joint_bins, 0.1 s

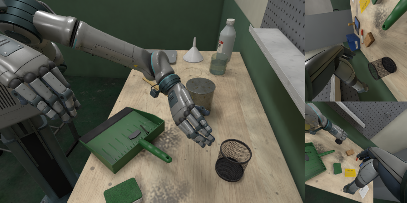R joints 156 1 55 74 -12 -66 35, 493 142 1243, 0 0 -100, 79 61 0, 93, tips 15 -10 122, 21 103 119, 4 105 123, -13 105 119, -28 101 98. L joints 138 -11 -50 105 -77 67 -19, 613 458 1071, 65 55 -53, -64 77 3, 93, tips 15 10 122, 21 -104 119, 4 -105 123, -13 -105 119, -29 -101 99. Torso joints 784. Camera 834 139 1461, -64 44 -63, 59 80 -4

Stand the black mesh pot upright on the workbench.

done
